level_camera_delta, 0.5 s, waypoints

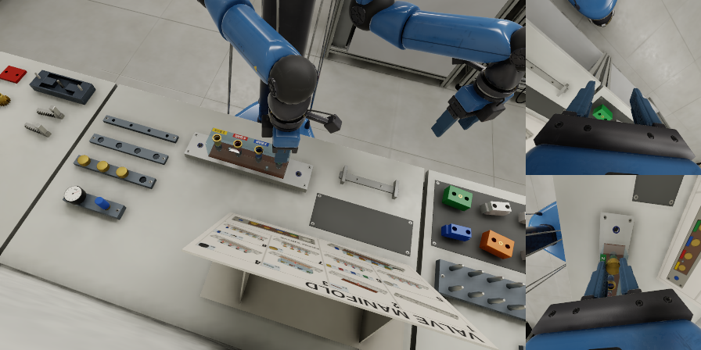R 60 585 346, 0 100 0, -1 0 -100, 24. L 461 568 413, 0 100 0, 95 0 30, 64. Base. Camera 1534, 3 90 44, 100 -3 0

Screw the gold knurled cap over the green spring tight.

R500499500500604500510 L500500500 B500500500
